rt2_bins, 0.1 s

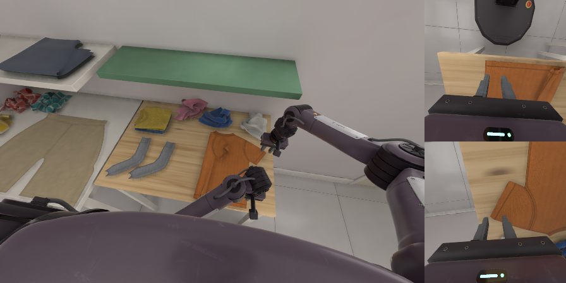R 574 -191 40, 9 7 -99, 1 100 8, 30. L 312 -85 61, 0 5 -100, 0 100 5, 26. Base. Head 10 56. Camera 126 11 726, 55 10 -83, 17 -99 0

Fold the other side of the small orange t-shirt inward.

0 128 128 128 128 128 128 186 124 124 123 132 129 128 195 128 128 128 128 128
